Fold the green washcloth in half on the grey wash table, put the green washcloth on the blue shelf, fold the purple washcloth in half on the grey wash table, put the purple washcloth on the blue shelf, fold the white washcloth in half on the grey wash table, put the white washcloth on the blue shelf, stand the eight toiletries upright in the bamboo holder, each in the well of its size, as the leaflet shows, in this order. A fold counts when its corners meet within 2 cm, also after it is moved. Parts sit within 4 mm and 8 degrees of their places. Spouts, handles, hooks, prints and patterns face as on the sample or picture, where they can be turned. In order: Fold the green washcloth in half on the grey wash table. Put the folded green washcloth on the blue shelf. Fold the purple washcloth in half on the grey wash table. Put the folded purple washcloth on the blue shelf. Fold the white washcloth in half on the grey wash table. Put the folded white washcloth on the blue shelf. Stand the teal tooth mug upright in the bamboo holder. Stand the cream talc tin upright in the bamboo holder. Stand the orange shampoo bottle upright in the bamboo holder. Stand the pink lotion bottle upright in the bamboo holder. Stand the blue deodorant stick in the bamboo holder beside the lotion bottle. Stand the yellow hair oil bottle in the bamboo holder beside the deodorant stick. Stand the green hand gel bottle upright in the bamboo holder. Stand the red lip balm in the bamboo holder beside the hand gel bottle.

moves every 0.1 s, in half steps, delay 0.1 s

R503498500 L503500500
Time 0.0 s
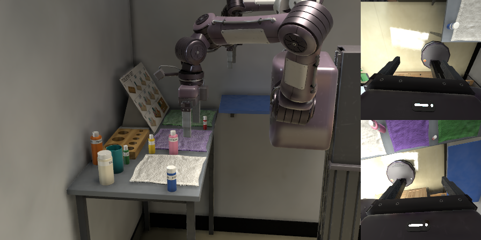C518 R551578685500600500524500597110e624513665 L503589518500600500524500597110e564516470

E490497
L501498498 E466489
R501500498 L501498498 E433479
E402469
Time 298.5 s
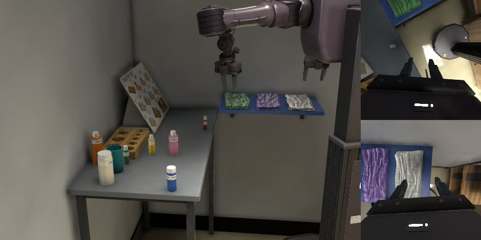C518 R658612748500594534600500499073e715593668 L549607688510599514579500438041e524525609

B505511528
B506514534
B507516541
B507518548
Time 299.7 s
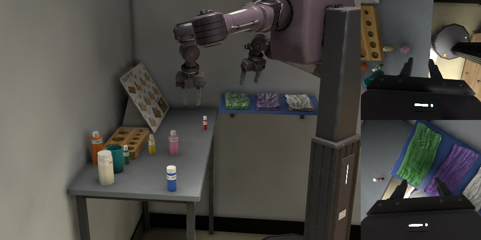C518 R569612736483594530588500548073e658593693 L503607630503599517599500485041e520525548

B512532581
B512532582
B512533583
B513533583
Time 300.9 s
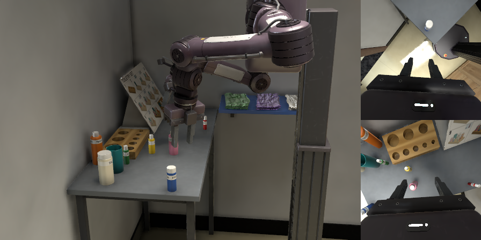C518 R478612651468594512535500594073e574593677 L498607528491598515585500553041e564525477

B508521553
B508518547
B507515541
B506513534
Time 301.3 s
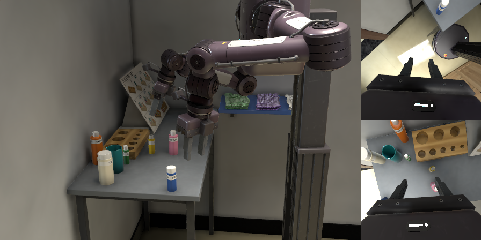C518 R469612629467594508522500598073e562593669 L505607510489598513577500564041e576525469

B505511527
B504508521
B502505514
B501503507
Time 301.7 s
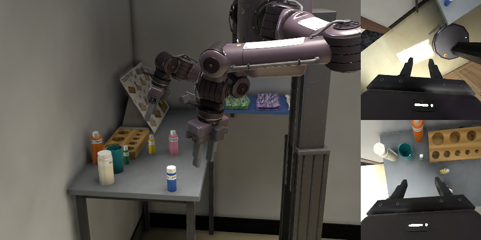C518 R465612616466594505514500599073e554593662 L510607500488598512572500570041e585525464

hold
hold
hold
hold
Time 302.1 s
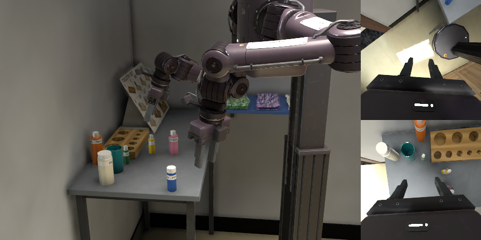C518 R465612615466594505514500599073e553593661 L511607499488598512571500570041e586525464

hold
hold
hold
hold
R494504501
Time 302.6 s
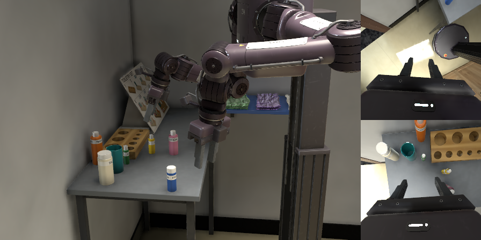C518 R465612615466594505514500599073e553593661 L511607499488598512571500570041e586525464

R485510497
R472518495
R461526493
R452532489500502500500
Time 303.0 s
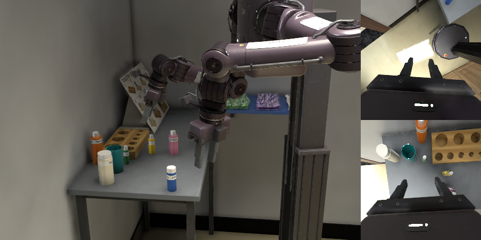C518 R461614614466594505514500599073e550593660 L511607499488598512571500570041e586525464

R445536487
R439538488
R437540489
R439538488
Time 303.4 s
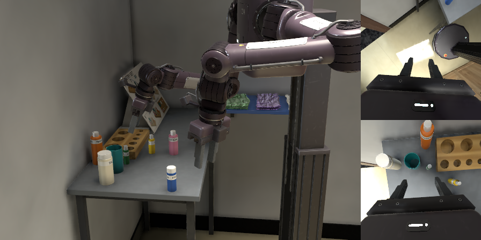C518 R447623610467594505515500599073e539592655 L511607499488598512571500570041e586525464

R443536487499502502500
R450532488
R457528492
R470520495500500500500
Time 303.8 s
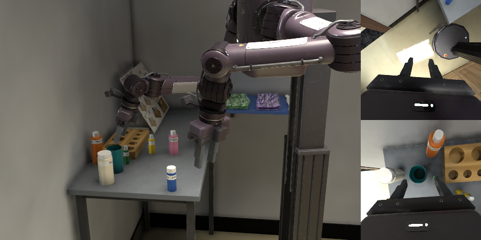C518 R435631607466594505516500599073e530589651 L511607499488598512571500570041e586525464

R483510496
R494504499
R499500502
hold
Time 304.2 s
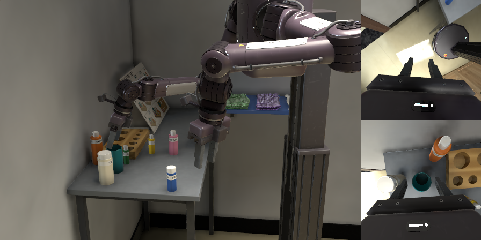C518 R431634607466594506516500599073e527588650 L511607499488598512571500570041e587525464

hold
R502504501
R502512501
R503524503
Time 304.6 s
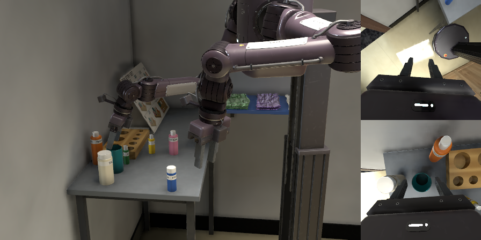C518 R431635606466594505515500599073e527588650 L511607499488598512571500570041e587525464

R503530503
R503536503
R503538503
R503536503
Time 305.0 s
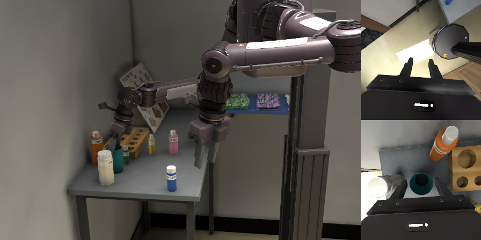C518 R431642607466594506515500599073e528588650 L511607499488598512571500570041e586525464

R502530501
R502522501
R502512501
R502506501
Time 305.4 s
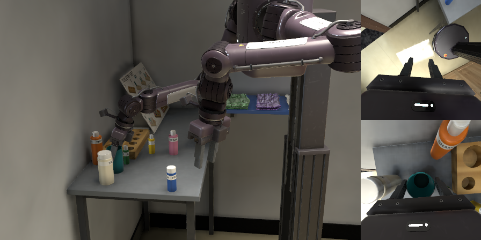C518 R431648607466594506516500599073e527588650 L511607499488598512571500570041e586525464

hold
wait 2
R500498502500500500496
hold
R503498503500500500496
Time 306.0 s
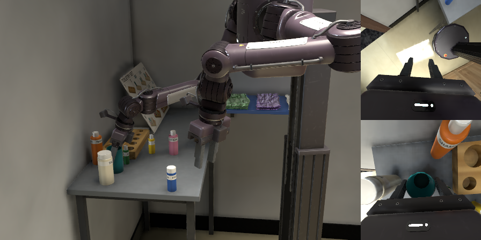C518 R431649607466594506516500599073e527588650 L511607499488598512571500570041e586525464

hold
hold
R502498501500500500496
hold
R500498502498500500496
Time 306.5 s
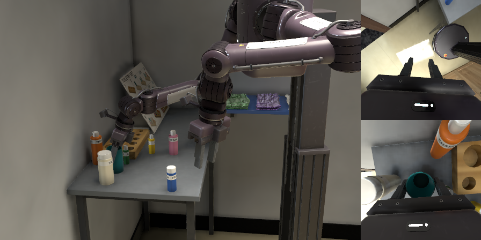C518 R431649607466594506515499599069e527588650 L511607499488598512571500570041e586525464

hold
R502498501500500500496
hold
R502500501500500500496
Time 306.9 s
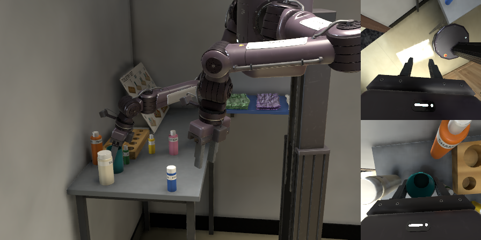C518 R431649607466594505515500599065e528588650 L511607499488598512571500570041e586525464

R500500502500500500496
hold
R502498501500500502496
R502498501
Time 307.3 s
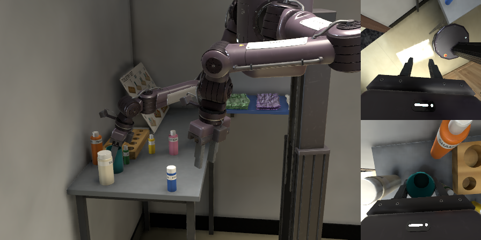C518 R431649607466594506516500599060e527588650 L511607499488598512571500570041e586525464

R503498503500500500496
R502498501500500500505
hold
R500498502
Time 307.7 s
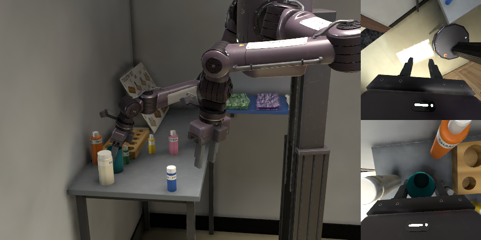C518 R431649607466594506515499599060e527588650 L511607499488598512571500570041e586525464

hold
hold
R502490501
R502478501
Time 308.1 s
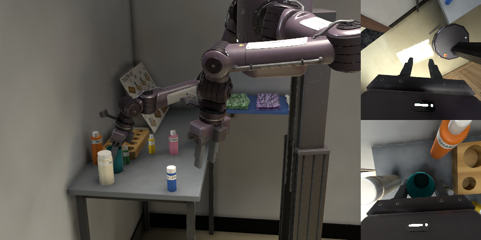C518 R431649607466594506516499599059e527588650 L511607499488598512571500570041e586525464

R503464503
R503454503
R501446504
R501442504
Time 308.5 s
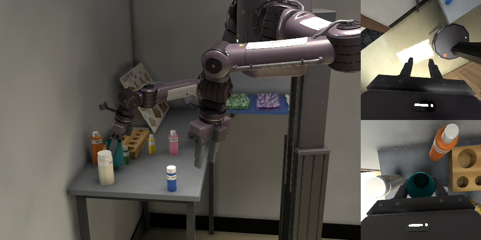C518 R431641607466594506516500599059e528588651 L511607499488598512571500570041e587525464

R501446504
R501454504
R502466508
R501476514
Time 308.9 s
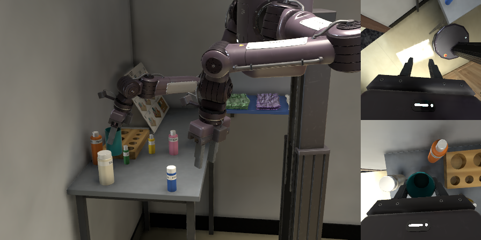C518 R431630607466594506515500599059e528588650 L511607499488598512571500570041e587525464

R501484529
R498488542
R497490556
R497492565
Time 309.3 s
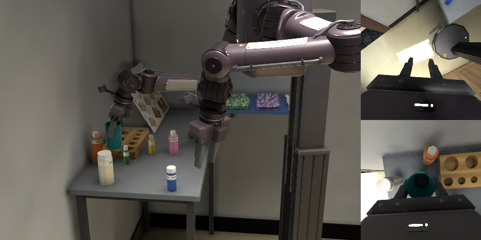C518 R430626616466594506515500599059e530589652 L511607499488598512571500570041e586525464

R496494569
R494494569
R490498562
R489500556
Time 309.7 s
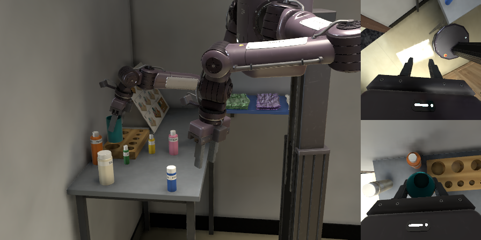C518 R429626630466594506515500599059e532590654 L511607499488598512571500570041e587525464

R487504555
R483508556
R480512554
R481514548
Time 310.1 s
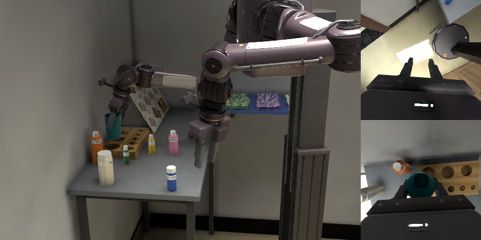C518 R425628642466594506515500599059e531589655 L511607499488598512571500570041e587525464

R487516538
R492518527
R495518514
R499518506
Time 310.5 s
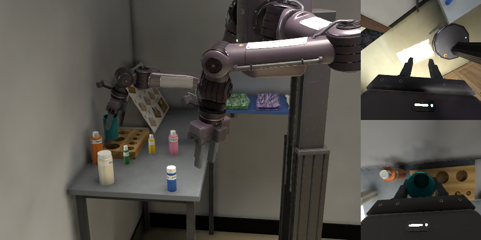C518 R422631648466594506515499599059e530588656 L511607499488598512571500570041e587525464

R501522504
R501524504
R501524504e495496512
R503522503
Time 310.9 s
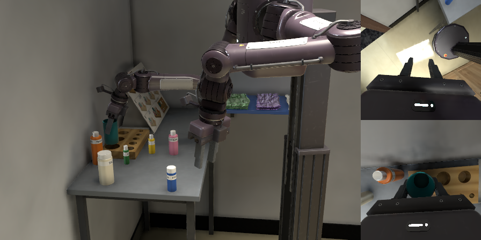C518 R422637648466594506516499599059e530588657 L511607499488598512571500570041e587525464

R503516503
R502508501
R500502500
hold
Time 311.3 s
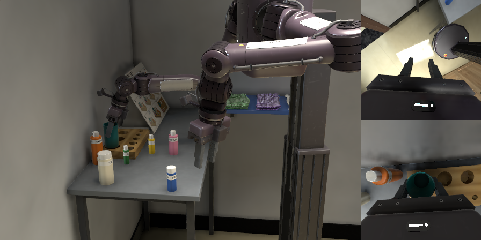C518 R422640648466594506516499599059e530588658 L511607499488598512571500570041e587525464

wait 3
R502500501
R502502501
R502504501
R502504501
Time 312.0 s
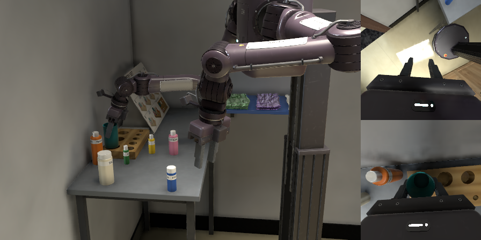C518 R421640648466594506515499599059e530588658 L511607499488598512571500570041e587525464

R502504501
R502506501
R502508501
R500506502
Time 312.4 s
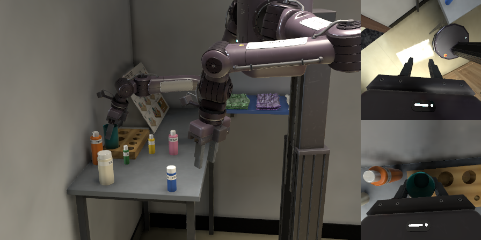C518 R422642648466594506515499599059e530588658 L511607499488598512571500570041e587525464

R501504504
hold
hold
hold
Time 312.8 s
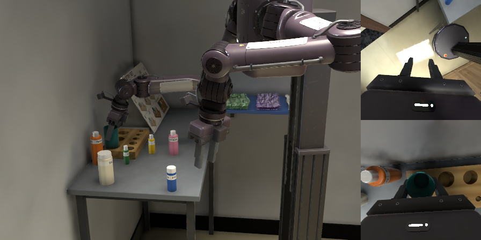C518 R422643648466594506515499599059e529588659 L511607499488598512571500570041e587525464

R500500502
R500504502
R500508502
R502510501
R502510501
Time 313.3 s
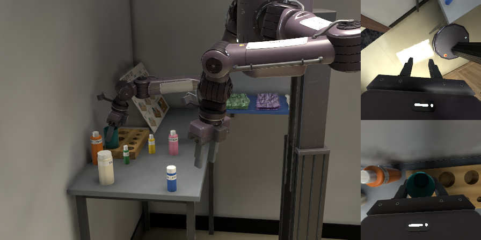C518 R422645648466594506516499599060e529588659 L511607499488598512571500570041e587525464

R502512501
R500514502
R500512502
R502508501
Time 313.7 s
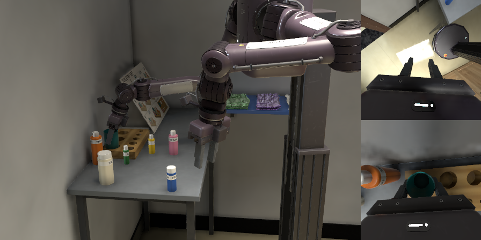C518 R421647648466594506515499599060e529588659 L511607499488598512571500570041e587525464

R502510501
hold
hold
R502510501500500498510
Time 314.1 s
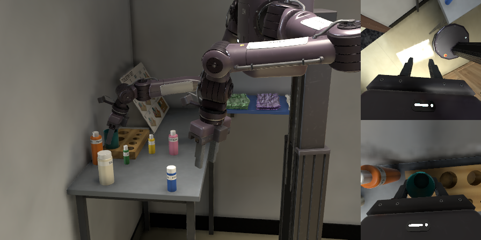C518 R421647648465594506516500599059e529588659 L511607499488598512571500570041e586525464

R502510501500500498504
hold
hold
hold
hold
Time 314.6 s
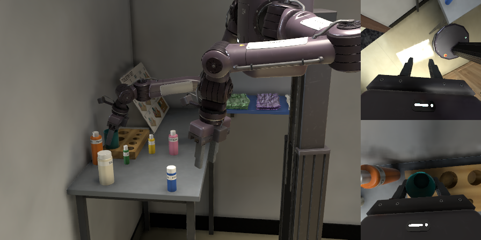C518 R422648648466594506516500599070e529588659 L511607499488599512571500570041e586525464

hold
hold
R502498501500500502504
hold
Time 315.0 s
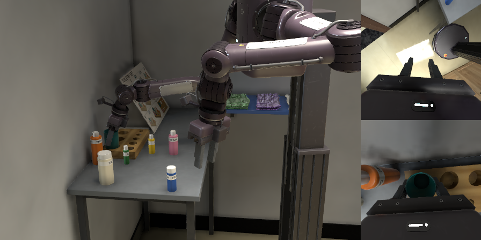C518 R422648648466594506516500599063e529588659 L511607499488598512571500570041e587525464

R501500504500500500500
hold
hold
hold
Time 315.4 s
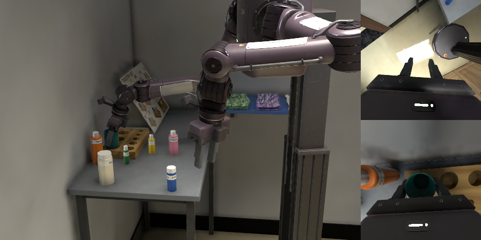C518 R421648648466594506516499599067e529588659 L511607499488598512571500570041e587525464

hold
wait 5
R502488501
R502476501500500498500
R502464501499500496500
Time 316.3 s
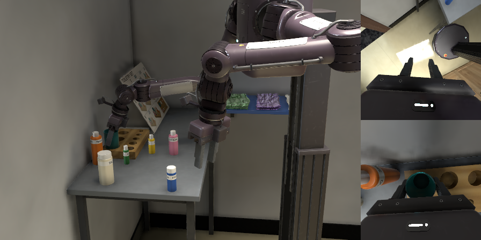C518 R421648648466594506516499599067e529588659 L511607499488598512571500570041e587525464

R502454501499500496500
R502454501499500494500
R502460501498500492500
R500472502498500492500
